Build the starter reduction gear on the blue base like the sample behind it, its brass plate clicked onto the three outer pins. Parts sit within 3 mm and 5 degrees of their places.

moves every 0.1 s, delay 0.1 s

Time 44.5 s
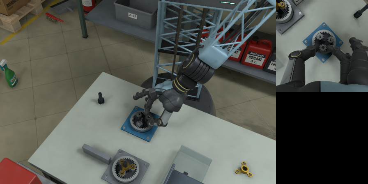C550 R511711399447584490474495596021t500480675i530595677m500525678r470595677e608557432

Rm500501500
Rt500499500
Rt500499500m500501500
Rt500498500
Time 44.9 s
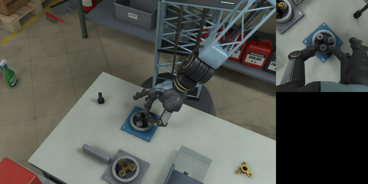C550 R511711399447584490474495596024t500479675i530595677m500526678r470595677e608557432

Rt500494500m500504499
Rt500494500
Rt500494500m500502500
Rm500499500
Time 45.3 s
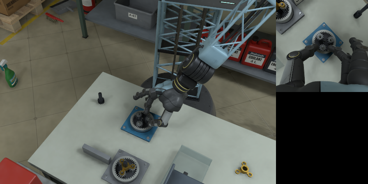C550 R511711399447584490474495596033t500473675i530595677m500530678r470595677e608557432

hold
Rm500498500
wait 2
R500498500t500500501
R500494500
R499487500t500499500i500510495r500510495
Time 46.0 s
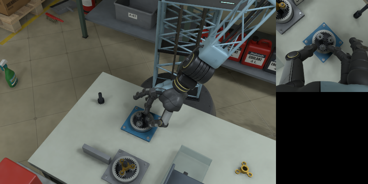C550 R511710399447584490473495596032t500472676i530595677m500528678r470595677e608556432

R497479502t500498500i500517491r500517491
R491474507500498500500i500519489r500517490
R483473514500496501500i500516489r500512492
R471478522499491503500i500511491r500506495
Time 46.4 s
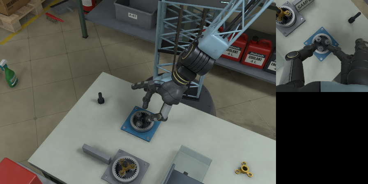C550 R509701401447584489471495596034t500470676i530612667m500528678r470612668e607549436

R463485528498486505500i500509492m500501500r500506495
R461493531497484505500i500507494r500512490e458487495
R461497531496483505500r500513489e455495490
R462499531496482506500r500510491e451502486
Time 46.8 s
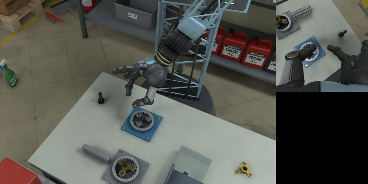C550 R493695413446580475453495588035t500470676i530624658m500528678r470618663e592540437

R461500531496482506500r500504496e447509483
R461501531496484505500r500503497e443515482
R463502530496486503500r500503497e442518483
R468503526497490502500
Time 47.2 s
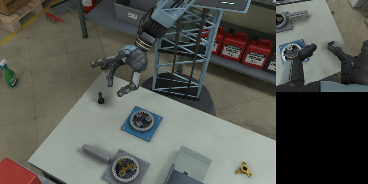C550 R477695425448574458433495574035t500470676i530625657m500528678r470621660e570543430

R474504520498494501500
R484506513r500503497
R491508507
R496507503
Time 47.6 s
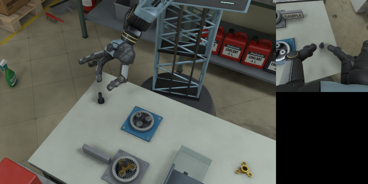C550 R468697433451573452427496568035t500470676i530625657m500528678r470620661e552550426

R499504501500500501500r500503497
R500501500
R500500500500500500500r500503497
Rr500503497
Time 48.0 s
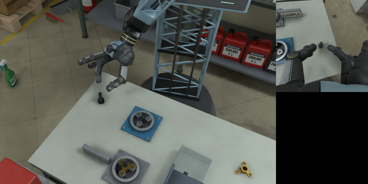C550 R468699433450572452427495568035t500470676i530625657m500528678r470619662e551553425

Rr500503497
R500500499t500501500m500499500r500507494
R499501498t500504500m500496500e503503498
R497502496
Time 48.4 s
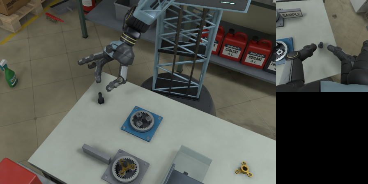C550 R467699433451572452427496568034t500470676i530625657m500528678r470620662e551552425

R494506493m500496500
R492510490t500508498i500497502m500488497r500499500
R491516490t500501500i500500501m500500501r500501499
R493519492t500504499m500495499r500501499e495522489
